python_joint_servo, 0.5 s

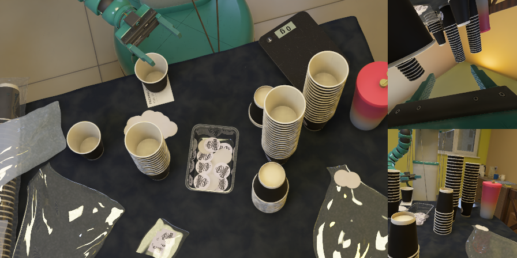R joints -17 -12 23 30 45 8 -2, 467 -56 179, 81 56 18, -58 81 10, 85. Torso joints 726. Camera 1209 -1 1596, -34 -1 -94, 18 98 -8
arm.servo_j([-0.302, -0.213, 0.399, 0.519, 0.780, 0.148, -0.042])
arm.gripper.move(0.085)
torso.move(0.726)

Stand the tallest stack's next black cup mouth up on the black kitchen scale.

arm.servo_j([-0.383, -0.089, 0.374, 0.518, 0.878, -0.027, 0.120])
